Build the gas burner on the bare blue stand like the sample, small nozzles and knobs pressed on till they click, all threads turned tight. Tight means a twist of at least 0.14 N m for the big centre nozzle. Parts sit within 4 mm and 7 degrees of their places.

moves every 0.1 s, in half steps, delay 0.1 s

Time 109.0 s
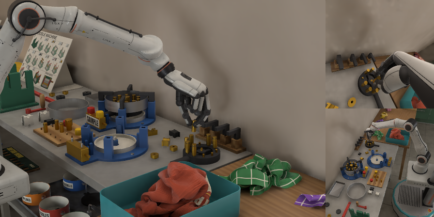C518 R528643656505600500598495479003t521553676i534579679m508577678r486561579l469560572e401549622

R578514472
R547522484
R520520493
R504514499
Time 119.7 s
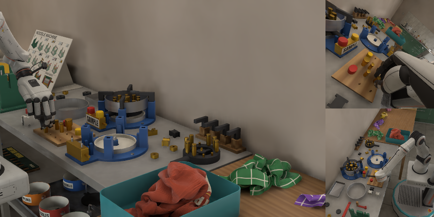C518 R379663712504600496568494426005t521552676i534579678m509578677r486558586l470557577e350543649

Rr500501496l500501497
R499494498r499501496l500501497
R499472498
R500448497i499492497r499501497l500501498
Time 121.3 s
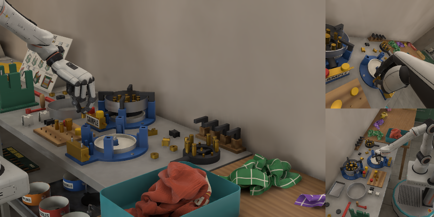C518 R426641690504600498597496475004t521552676i534579678m509577677r486561579l469560572e353530609

R598498451502466496500
R596498449501466494500
R596498449501466494500
R599500450499468496500
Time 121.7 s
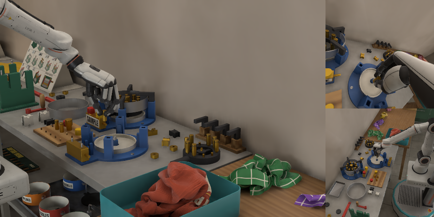C518 R447641680504600500600496501004t521552676i534579678m509577677r486561579l469560572e351530604

R596500452500468497500
R591498453502468496500
R579496459501474494500
R566496466501480494500
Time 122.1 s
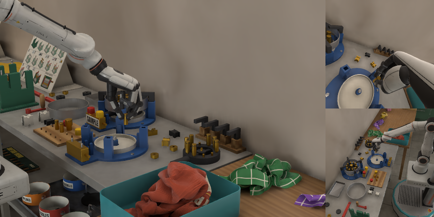C518 R466641670504600501597496524004t521552676i534579678m509577677r486561579l469560572e356530606

R555498471500482497500
R554498472500482497500
R554498472500482497500
R554498472500482497500
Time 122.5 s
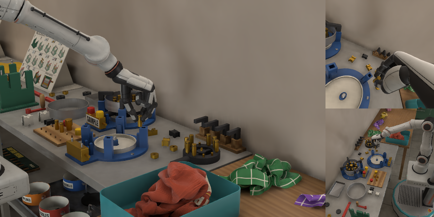C518 R478641665504600502593496537004t521552676i534579678m509577677r486561579l469560572e362531608

R549498473500484497500
R551500472502482499500
R555502471502480499500
R561502469500478497500
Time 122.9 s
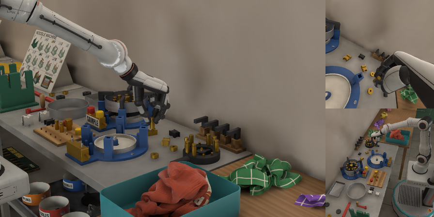C518 R489641659504600503587495550004t521552676i534579678m509577677r486561579l469560572e372533609

R567504467500476497500
R582506460500472497500
R591508453502468499500
R595506450502466499500
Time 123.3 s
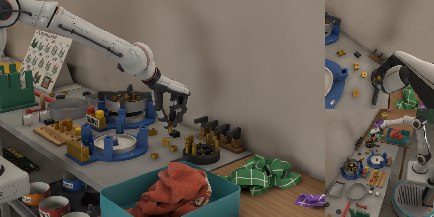C518 R507643651504600504574495567004t521552676i534579678m509577677r486561579l469560572e389539608

R593506452500468497500
R590508454500470497500
R577512460502472499500
R550518474502482499500
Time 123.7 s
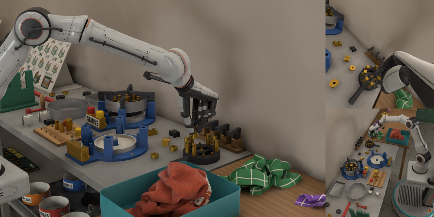C518 R524645643503600505558495581004t521552676i534579678m509577677r486561579l469560572e406550606

R522520489500492497500
R505512497
hold
R497500500
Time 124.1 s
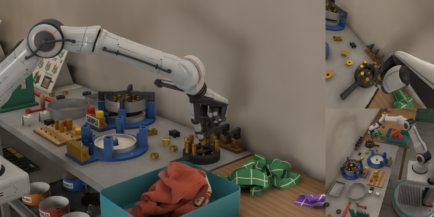C518 R530648640503600505553494585004t521552676i534579678m509577677r486561579l469560572e415558604

Rt504515495i497489496m499496498
Rt503510497i498491497m500498499
Rm500498499
hold
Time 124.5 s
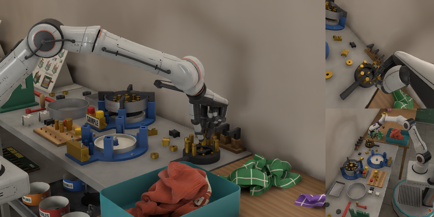C518 R530649640503600505553494584004t522552676i534579678m509577677r486561579l469560572e415558604

hold
R495496503
hold
hold
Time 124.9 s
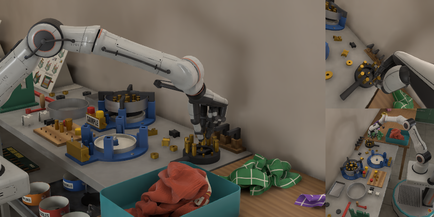C518 R529649641503600505553494584004t522552676i534579678m509577677r486561579l469560572e414558604

hold
R498516501503500500500
R498534501504500499500
R498546501t503511496i497490496
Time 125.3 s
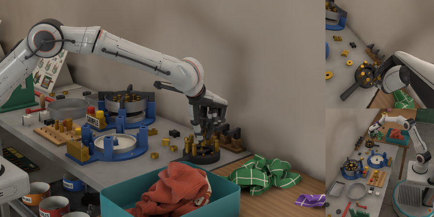C518 R529653641503600507553493584004t522552676i534579678m509577677r486561579l469560572e416559604

R497540500
R496534498
R496528498t503512497
R497518500
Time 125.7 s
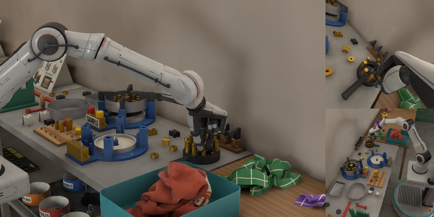C518 R529659641504600507553492584004t521552676i534578678m509577677r486561579l469560572e417561603

R496512501t504515496i498489496m500497499
R496504501t504516495m500496499
R496498501
R498498501
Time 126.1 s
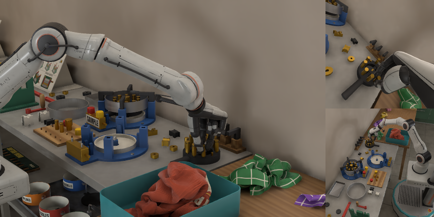C518 R529660641504600507553492584004t522552676i534578678m509577677r486561579l469560572e417561603

Ri497488496
R496498501
R496498501
Rt502512497i497491497m500497499
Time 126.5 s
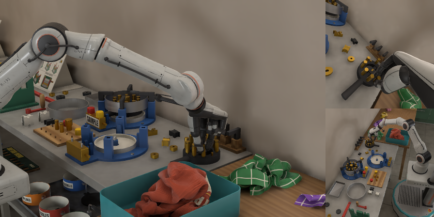C518 R529659641503600507553492584004t522552676i535578678m509576677r486561579l469560572e417561604

Rt501504499i499497499m500499500
Rt500499500i500501500m500501500
Ri500501500m500501500
Rt500499500i500502500m500502500
Rt500498500i500502500m500503500
Rt500494499i500507499m500509500r500499502l500499502
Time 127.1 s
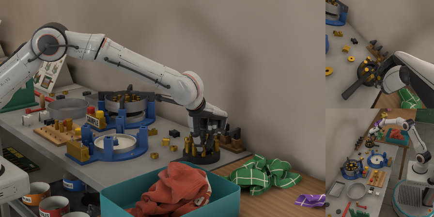C518 R529660641503600507553492584008t521550677i535581679m509578677r486561579l469560572e417561604

Rt500494500i499507499m500510500r500496505l500500504
Rt500497500r500498508l500498505
Rt500501500i500501500m500502500r500499506l501497508
R497492500r500500503
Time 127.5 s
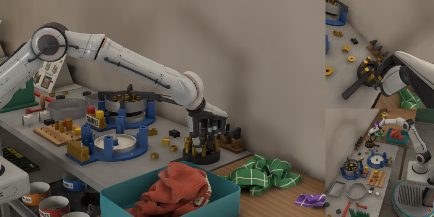C518 R529660641503600507553492584022t521544676i534588678m509588677r486558586l468558577e417561604

R497472500t500501500i500499500r500500503l501498504
R494450502t500498501i500502501m500501501r500500503l501500502
R473440514500498500500r500500503l501500502
R447444530500494500500i500501500r500500503
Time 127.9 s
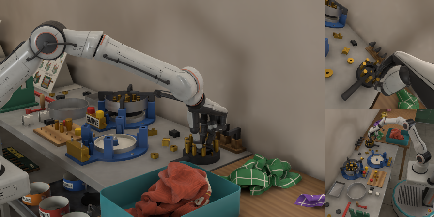C518 R529653641504600507553492584022t521545677i534588678m509589678r486558590l469556583e414557604

R425464543500490500500r500500503
R412486549498488501500
R405498552498488501500
R403498553500488503500
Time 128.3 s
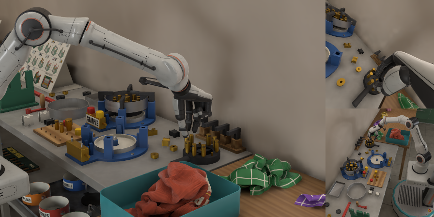C518 R512647651503600507547492588024t521544677i534589678m509589678r486557593l470556584e401546607

R405498552500488503500
R405498552500488503500
R405496552501486502500
R403496553501486502500
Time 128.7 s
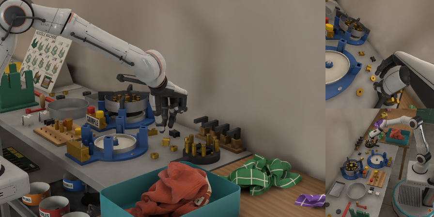C518 R492646662503600507539493592024t521544677i534589678m509589678r486557594l470556584e388539609

R408498553500488503500
R408498553500488503500
R405498552500488503500
R406498551500488500500
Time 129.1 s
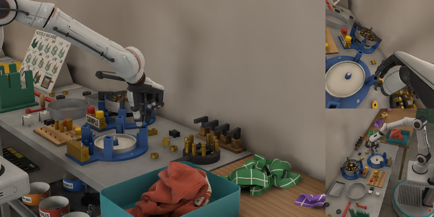C518 R472646674502600507531493595024t521544677i534589678m509589678r486557594l470556584e376534611

R405498552501488502500
R406496551500488503500
R408498553500488503500
R408500553501488502500
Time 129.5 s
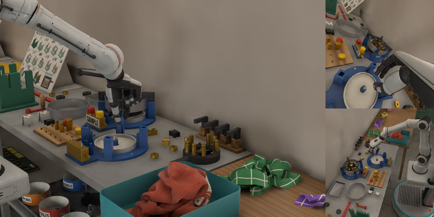C518 R451646685501600506522494597024t521544677i534589678m509589678r486557594l470556584e365532610

R405502552501488502500
R406504551501488502500
R408506553501488502500
R408506553501486502500
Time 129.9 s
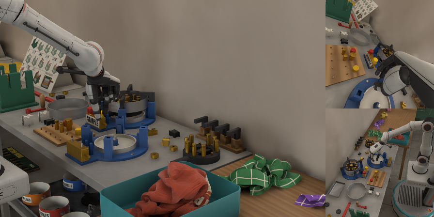C518 R431647696501600505514495599024t521544677i534589678m509589678r486557594l470556584e358531608

R405506552501486502500
R406506551501488502500
R406506551501488502500
R408504553501488502500
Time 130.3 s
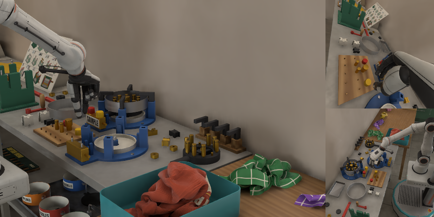C518 R411649708501600505504495600024t521544677i534589678m509589678r486557594l470556584e354530607

R411506551501488502500
R417510546501490502500
R444516532503494500500
R470520516504496502500
